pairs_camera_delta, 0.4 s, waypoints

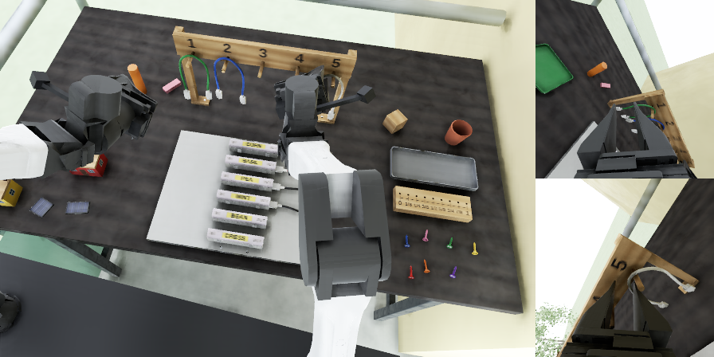R 121 -225 772, 13 -71 69, 34 69 64, 30. L -301 -193 725, 13 -57 81, 48 -68 -55, 30. Camera 781, 3 -45 -89

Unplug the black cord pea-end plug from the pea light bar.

R: position x=+0 y=+0 z=-1 rotation rx=+0.2 ry=+0.0 rz=+0.0 grip=+5 | L: position x=+0 y=+0 z=+0 rotation rx=+0.1 ry=+0.1 rz=+0.1
